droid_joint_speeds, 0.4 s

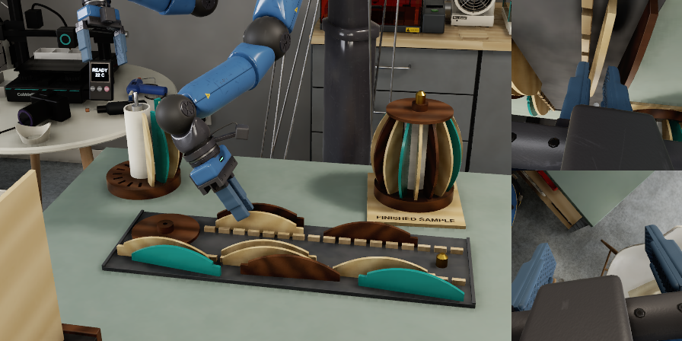R joints -15 23 94 32 -104 -95, 549 23 1072, 3 53 -85, 85 43 31, 94. L joints 37 28 57 -31 -96 -72, 390 598 913, -45 30 -84, -56 -83 1, 17. Torso joints 802. Base. Camera 755 1780 1593, -28 -85 -43, -94 33 -2

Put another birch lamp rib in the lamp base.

[0.00, 0.00, 0.00, 0.00, 0.00, 0.00, 0.00, 0.00, 0.03, -0.14, 0.00, 0.10, 0.06, 0.82, 0.000, 0.000, 0.000, 0.000]
